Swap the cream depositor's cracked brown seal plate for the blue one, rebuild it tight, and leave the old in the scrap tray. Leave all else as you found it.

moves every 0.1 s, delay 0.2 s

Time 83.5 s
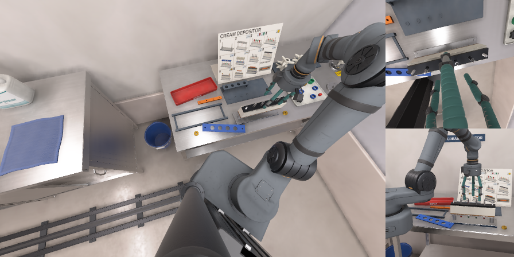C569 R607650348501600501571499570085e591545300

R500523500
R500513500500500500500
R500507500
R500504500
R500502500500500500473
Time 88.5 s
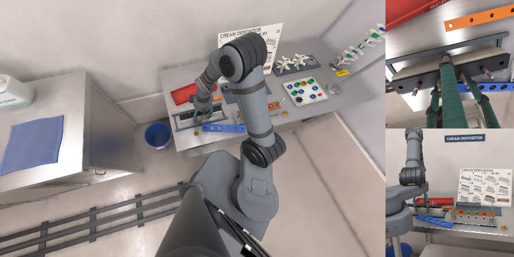C569 R515683344500600500571500570084e531558319

R502468500
R505458498
R513454497
R525458495
R536465493
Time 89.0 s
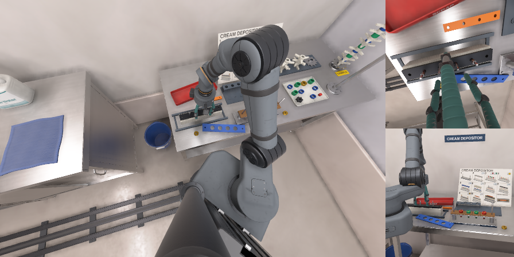C569 R516668344500600501571500570084e535550312

R545472492
R551479493
R554485495
R555491497
R555495498
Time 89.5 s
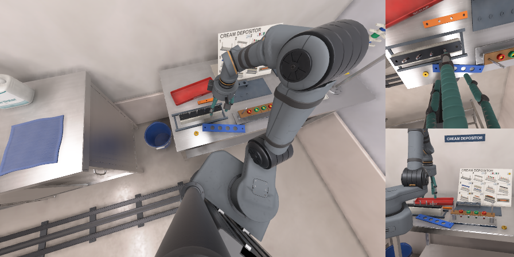C569 R538652340500600501571500570084e553541298

R555498500
R556500502
R556504505
R555507507
R554509509
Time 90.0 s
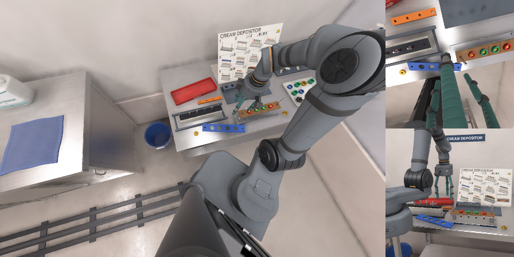C569 R568650340500600500571500570084e570539293

R553511510
R551515512
R548520513
R540523512
R526523508
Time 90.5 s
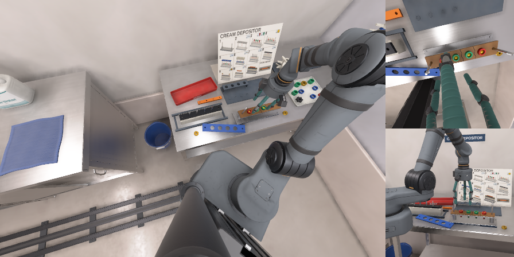C569 R599658345500600500571501570084e588546302

R513518505
R504512502
R500507501
R499503500
R500501500
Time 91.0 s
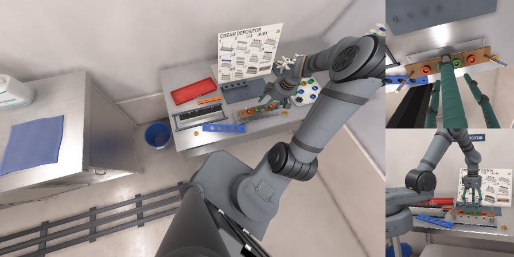C569 R607666348500600500571500570084e594551307

hold
hold
R499508500
R499515500
R499515500
R500509500
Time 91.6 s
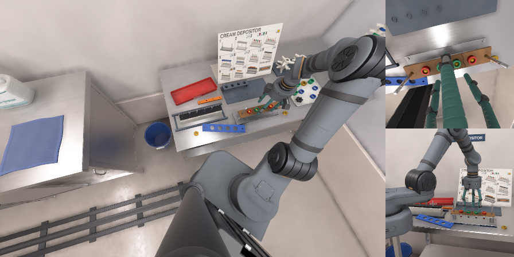C569 R607668348500600500571500570084e594552308

R500505500
R500503500500500500474
hold
R500501500
hold
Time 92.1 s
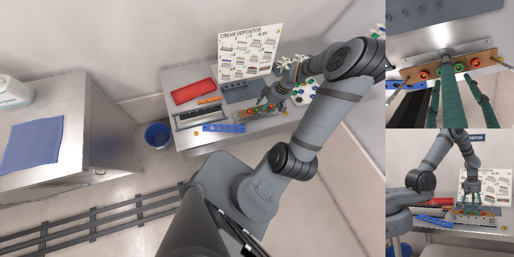C569 R607673348500600500571500570083e595554311

hold
hold
hold
R500488500
R500475500
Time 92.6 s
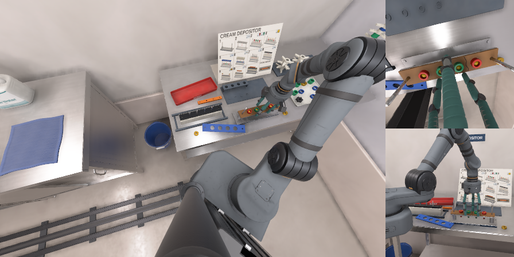C569 R607673348500600500571500570071e595555311

R500463500
R500456500
R500455500
R498459500
R491467503
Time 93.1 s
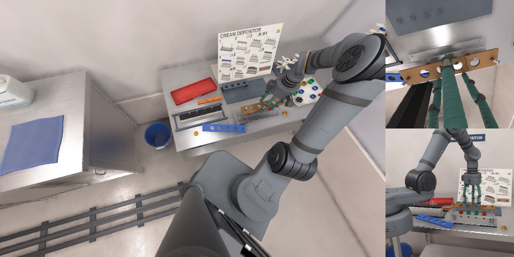C569 R607659348500600500571499570070e592548303

R482475508500499500500
R468482515500498500500
R457489519500498500500
R450495522500498500500
R448500522500497500500
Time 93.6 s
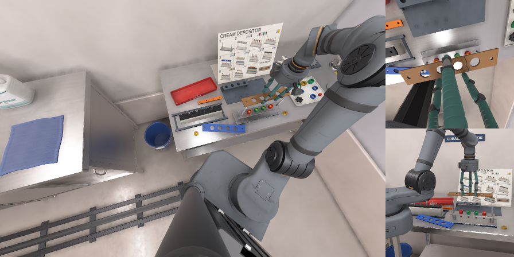C569 R599642351500600500570500571070e586544299

R448503522500497500500
R448506522500497501500
R449508522501497501500
R450509522501497500500
R450510522
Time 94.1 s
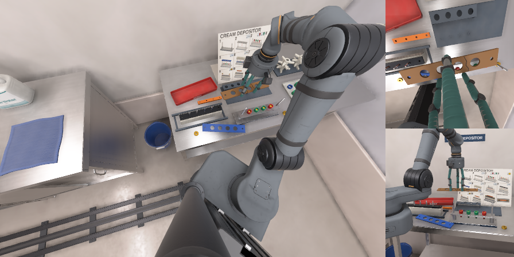C569 R572642363500600499567500574070e571546309

R449512522501498501500
R450514522501497501500
R451515521501497501500
R451517521501497501500
R452518521501497500500
